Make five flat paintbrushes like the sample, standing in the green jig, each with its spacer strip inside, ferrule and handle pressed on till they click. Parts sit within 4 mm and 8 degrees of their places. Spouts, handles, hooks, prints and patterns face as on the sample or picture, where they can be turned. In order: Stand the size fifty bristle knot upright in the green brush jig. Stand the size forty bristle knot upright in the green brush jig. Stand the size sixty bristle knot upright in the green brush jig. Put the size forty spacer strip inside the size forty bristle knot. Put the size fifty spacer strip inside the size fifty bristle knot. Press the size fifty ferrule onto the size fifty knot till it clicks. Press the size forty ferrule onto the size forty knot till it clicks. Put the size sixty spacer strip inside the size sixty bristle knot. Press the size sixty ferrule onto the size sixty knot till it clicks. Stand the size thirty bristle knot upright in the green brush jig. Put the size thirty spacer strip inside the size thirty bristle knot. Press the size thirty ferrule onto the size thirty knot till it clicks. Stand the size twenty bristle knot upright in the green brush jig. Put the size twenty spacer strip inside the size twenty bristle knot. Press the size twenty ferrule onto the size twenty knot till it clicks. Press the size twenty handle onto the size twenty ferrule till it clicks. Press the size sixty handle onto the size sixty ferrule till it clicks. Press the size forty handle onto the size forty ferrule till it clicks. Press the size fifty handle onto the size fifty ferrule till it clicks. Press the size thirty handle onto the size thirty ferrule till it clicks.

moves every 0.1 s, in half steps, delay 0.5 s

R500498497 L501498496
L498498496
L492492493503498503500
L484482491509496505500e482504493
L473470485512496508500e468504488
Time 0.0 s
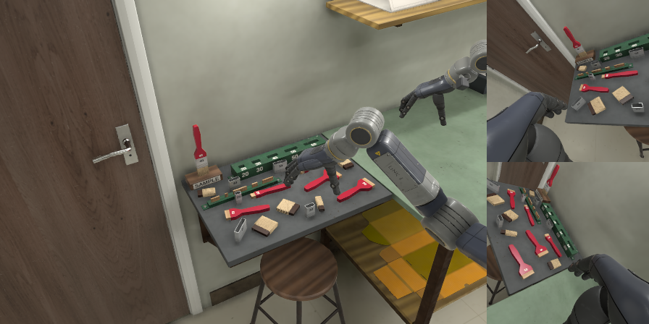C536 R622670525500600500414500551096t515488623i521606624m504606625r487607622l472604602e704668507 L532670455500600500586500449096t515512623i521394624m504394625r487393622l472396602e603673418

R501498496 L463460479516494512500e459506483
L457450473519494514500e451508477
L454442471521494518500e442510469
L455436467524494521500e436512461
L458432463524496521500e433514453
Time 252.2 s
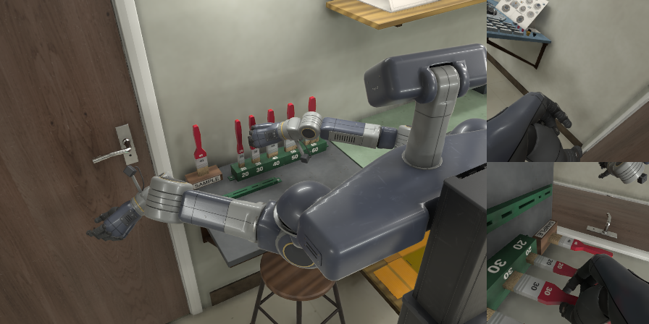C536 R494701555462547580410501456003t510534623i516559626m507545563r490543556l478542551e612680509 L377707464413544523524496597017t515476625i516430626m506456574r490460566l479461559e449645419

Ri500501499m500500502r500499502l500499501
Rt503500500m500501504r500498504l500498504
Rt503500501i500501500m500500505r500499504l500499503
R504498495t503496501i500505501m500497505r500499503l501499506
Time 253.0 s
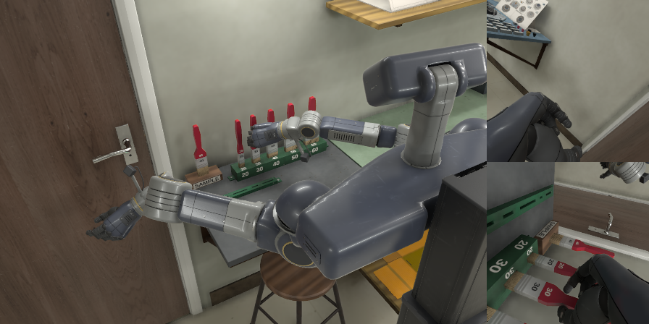C536 R494701555462548579410502456011t512529624i515564625m507545566r490541559l478540554e611679509 L377707464413544523524496597017t515476625i516430626m506456574r490460566l479461559e449644418

R541472446t501491500i500508500r499500502
R551460444
R555456445t500495500r500500502
R553456451r500499501
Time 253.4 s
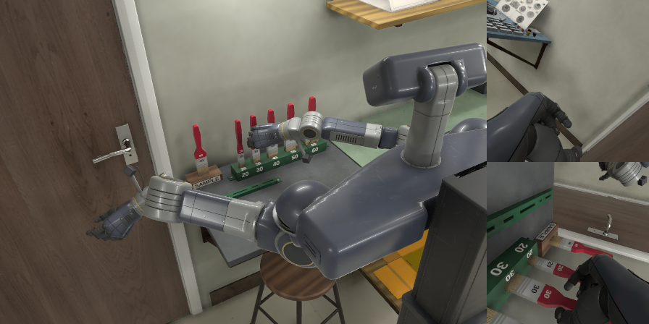C536 R496700552462548579410502456016t514525624i515569625m507543572r490541563l479539559e613680509 L377707464413544523524496597017t515476625i516430626m506456574r490460566l479461559e449644418

R540466463
R525478477
R512490489
R505496497
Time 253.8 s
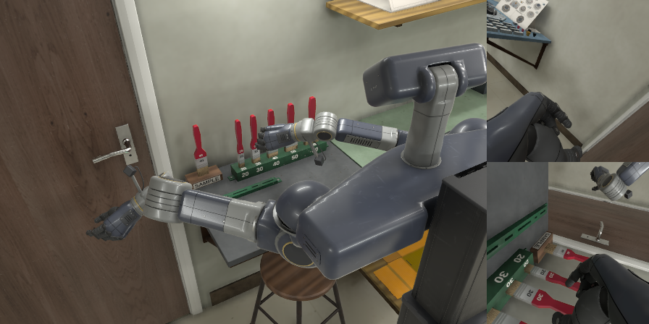C536 R505694541462548579410502456027t515518625i515576625m507543574r490541565l479539560e621683507 L377707464413544523524496597017t515476625i516430626m506456574r490460566l479461559e449644418

hold
hold
hold
hold
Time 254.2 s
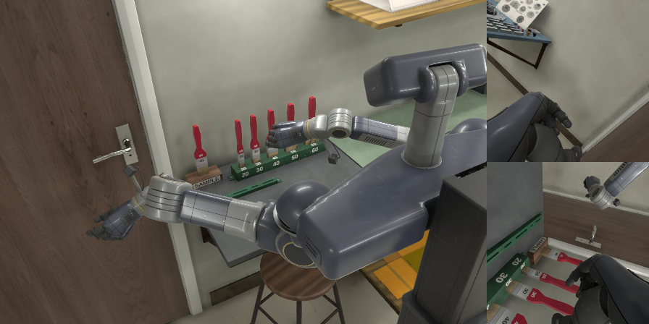C536 R512687533462548579410502456028t515517625i515577625m507543574r490540566l479539560e628684506 L377707464413544523524496597017t515476625i516430626m506456574r490460566l479461559e449645418

hold
hold
hold
hold
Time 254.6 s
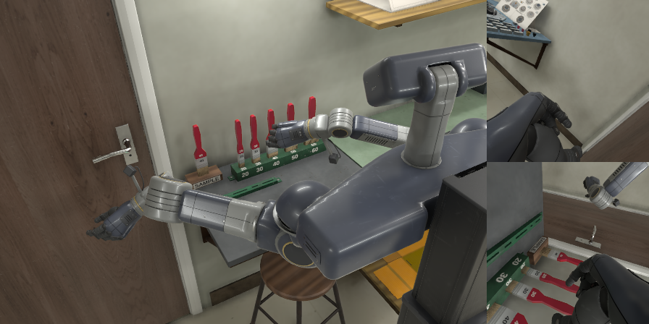C536 R513687533462548579410502456028t515517625i515577625m507543574r490540566l479539560e628683506 L377707464413544523524496597017t515476625i516430626m506456574r490460566l479461559e449645419

hold
hold
hold
hold
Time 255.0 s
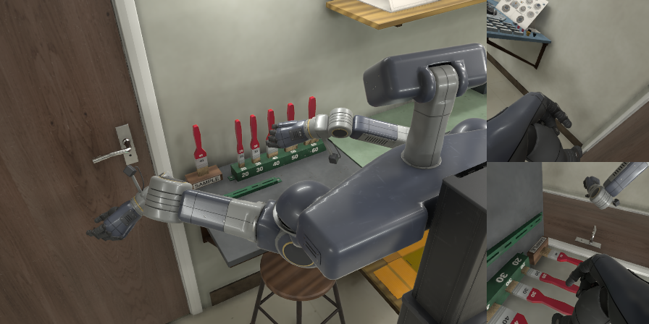C536 R513687533462548579410502456028t515517625i515577625m507543574r490540566l479539560e628683506 L377707464413544523524496597017t515476625i516430626m506456574r490460566l479461559e449645418

done
